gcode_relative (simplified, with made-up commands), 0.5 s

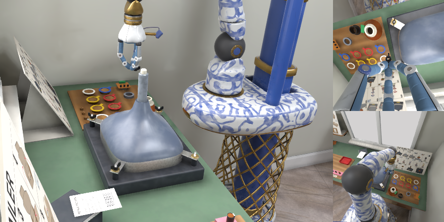R 421 -42 233, 0 0 -100, 69 72 0, 0, tips 0 -8 146, 6 4 147, -5 3 145. Base. Camera 819 1152 711, -37 -81 -46, -92 38 8

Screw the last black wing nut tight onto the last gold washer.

G91 G1 X-42.7 Y112.2 Z22.4
M100 (index) 0.3 -1.3 0.0
M100 (middle) -0.8 1.0 0.9
